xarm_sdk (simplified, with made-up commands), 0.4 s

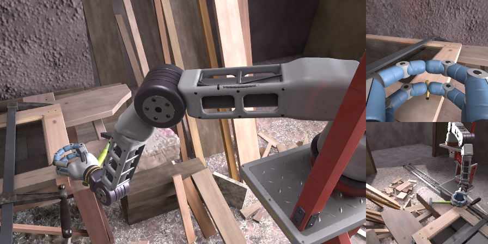R 752 581 78, 89 44 -9, 44 -90 0, 0, tips 18 -8 130, 18 5 130, -18 8 131, -18 -8 131. Base. Camera -66 549 819, 70 -34 -63, -41 -91 5
arm.set_servo_cartesian([752.2, 580.7, 78.2, 177.5, -84.7, 28.5])
arm.set_gripper_position(0)
arm.move_thumb(18.4, -7.9, 129.9)
arm.move_index(18.4, 5.2, 129.9)
arm.move_middle(-18.4, 8.5, 130.9)
arm.move_ring(-18.4, -8.3, 130.9)
base.move(0.0, 0.0, 0.0)

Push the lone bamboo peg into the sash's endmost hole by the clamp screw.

arm.set_servo_cartesian([754.6, 582.9, 69.8, 177.1, -84.7, 28.9])
arm.move_thumb(18.4, -6.6, 129.9)
arm.move_index(18.4, 2.9, 128.6)
arm.move_middle(-18.4, 5.1, 128.8)
arm.move_ring(-18.4, -4.3, 128.9)
base.move(0.0, -0.1, 0.0)
